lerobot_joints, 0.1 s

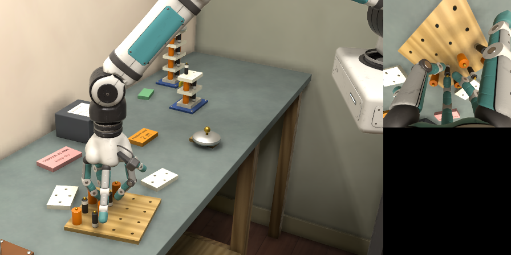R joints -14 61 78 0 40 26, 661 156 43, 0 0 -100, 98 -21 0, 22, tips 0 -19 146, 111 -36 131, 11 16 147, -11 15 147, -110 -35 132. Torso joints 778. Camera 437 1116 673, 5 -90 -43, -100 -8 5
{"j1.pos": -14.4, "j2.pos": 61.5, "j3.pos": 78.3, "j4.pos": 0.5, "j5.pos": 40.2, "j6.pos": 26.0, "grip.pos": 14, "thumb_x.pos": 0.0, "thumb_y.pos": -18.8, "thumb_z.pos": 146.3, "index_x.pos": 110.7, "index_y.pos": -35.9, "index_z.pos": 131.2, "middle_x.pos": 11.3, "middle_y.pos": 15.6, "middle_z.pos": 146.7, "ring_x.pos": -10.7, "ring_y.pos": 15.1, "ring_z.pos": 147.1, "little_x.pos": -109.6, "little_y.pos": -35.4, "little_z.pos": 132.2, "t1.pos": 778.4}

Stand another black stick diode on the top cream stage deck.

{"j1.pos": -14.4, "j2.pos": 61.5, "j3.pos": 78.3, "j4.pos": 0.5, "j5.pos": 40.1, "j6.pos": 26.0, "grip.pos": 13, "thumb_x.pos": 0.0, "thumb_y.pos": -17.2, "thumb_z.pos": 146.8, "index_x.pos": 114.0, "index_y.pos": -36.9, "index_z.pos": 127.8, "middle_x.pos": 10.3, "middle_y.pos": 14.2, "middle_z.pos": 146.7, "ring_x.pos": -9.7, "ring_y.pos": 13.1, "ring_z.pos": 147.1, "little_x.pos": -113.5, "little_y.pos": -36.5, "little_z.pos": 128.3, "t1.pos": 778.4}
